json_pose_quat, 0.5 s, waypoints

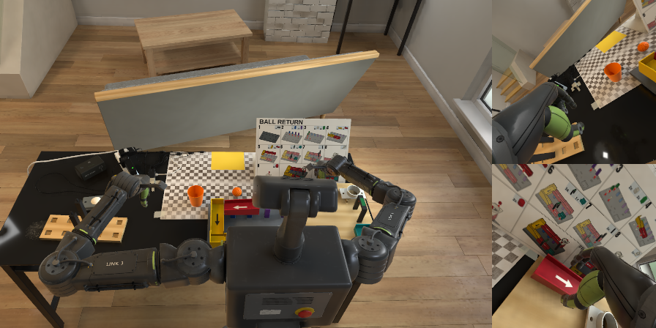R 634 -275 69, -1 -1 -100, 100 0 -1, 62, tips 15 8 124, 24 85 125, 6 85 125, -10 40 66, -22 39 59. L 403 423 226, 1 0 -100, -100 0 -1, 19, tips 15 -23 124, 15 -70 125, 7 -43 74, -10 -40 66, -22 -39 59. Base. Camera -424 151 1247, 70 -6 -71, -4 -100 5
{"right": {"position": [0.634, -0.275, 0.069], "rotation": [0.001, -0.705, -0.709, 0.010], "gripper": 0.062, "thumb": [0.015, 0.008, 0.124], "index": [0.024, 0.085, 0.125], "middle": [0.006, 0.085, 0.125], "ring": [-0.010, 0.040, 0.066], "little": [-0.022, 0.039, 0.059]}, "left": {"position": [0.403, 0.423, 0.226], "rotation": [0.001, -0.708, 0.706, -0.003], "gripper": 0.019, "thumb": [0.015, -0.023, 0.124], "index": [0.015, -0.070, 0.125], "middle": [0.007, -0.043, 0.074], "ring": [-0.010, -0.040, 0.066], "little": [-0.022, -0.039, 0.059]}, "base": [0.000, 0.000, 0.000]}

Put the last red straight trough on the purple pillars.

{"right": {"position": [0.636, -0.270, 0.051], "rotation": [-0.001, -0.706, -0.708, 0.009], "thumb": [0.015, 0.008, 0.125], "ring": [-0.010, 0.040, 0.065], "little": [-0.021, 0.039, 0.058]}, "left": {"index": [0.015, -0.071, 0.126]}}
